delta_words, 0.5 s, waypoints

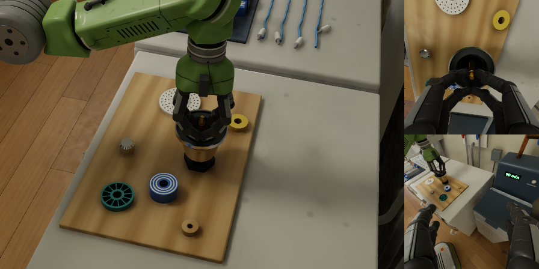R -231 539 298, 67 62 41, 45 10 -89, 126, tips 18 -74 147, 18 74 147, -18 74 147, -18 -74 147. L 31 689 699, 0 100 -7, 100 0 -6, 8, tips 18 12 146, 18 -12 146, -18 -5 144, -18 6 144. Base. Camera 807, 3 71 70, 100 -5 0

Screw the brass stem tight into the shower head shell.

R near 1 tipaway 0 L left 14 away 9 cw 59 close 8t500496499i500505498m500503499r500497499 B501500500
